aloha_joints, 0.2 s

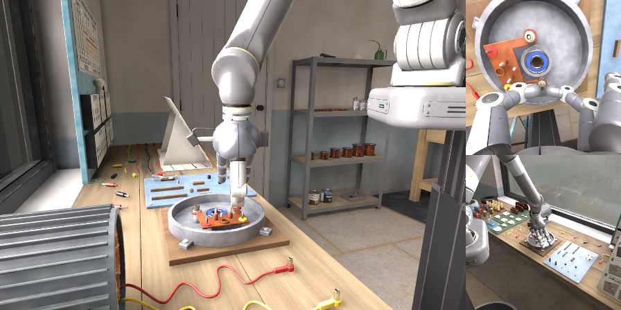R joints -52 42 -26 118 24 31 69, 468 213 52, 2 -5 -100, 28 -96 5, 9, tips 0 -18 158, 30 116 164, 0 15 161, -30 116 164. Torso joints 901. Base. Camera 339 792 286, 23 -95 -22, -97 -23 0
[-0.901, 0.735, -0.448, 2.064, 0.417, 0.547, 1.199, 0.06, 0.000, -0.018, 0.158, 0.030, 0.116, 0.164, 0.000, 0.015, 0.161, -0.030, 0.116, 0.164, 0.901, 0.000, 0.000, 0.000]

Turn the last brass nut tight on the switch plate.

[-0.793, 0.696, -0.321, 2.085, 0.276, 0.466, 0.863, 0.06, 0.000, -0.017, 0.157, 0.030, 0.123, 0.158, 0.000, 0.015, 0.161, -0.030, 0.123, 0.158, 0.902, 0.000, 0.000, 0.000]
